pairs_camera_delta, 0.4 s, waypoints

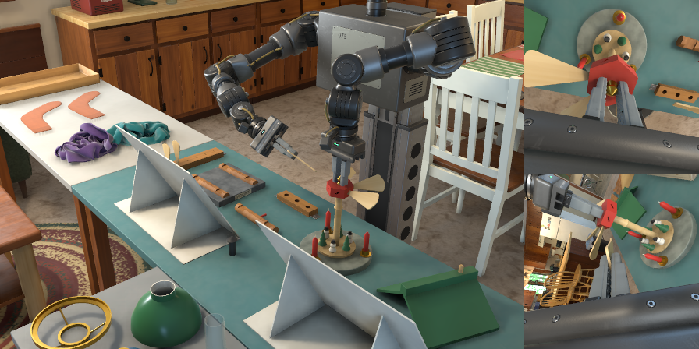R 85 -59 1582, 67 54 -51, -57 81 11, 2. L 202 12 1443, 1 89 46, -64 -35 69, 15. Base. Camera 912, -1 -89 -46

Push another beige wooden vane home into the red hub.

R: position x=+35 y=+38 z=-43 rotation rx=-3.0 ry=+6.5 rz=-3.6 grip=-2 | L: position x=+0 y=+0 z=+0 rotation rx=-0.1 ry=+0.0 rz=-0.1 grip=-15 | base forward=+0 left=+0 turn_left=+0.0
